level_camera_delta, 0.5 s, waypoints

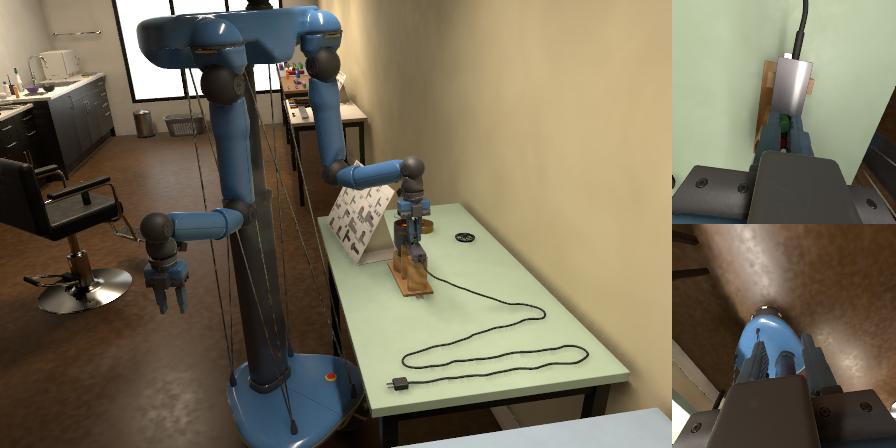R -450 698 1118, 0 100 0, -100 0 3, 40. L 216 706 1489, 2 99 -14, -99 0 -13, 13. Base. Camera 886, -2 40 92, 100 5 0

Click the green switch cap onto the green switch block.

R500500500 L500510500500500500487 B500500500
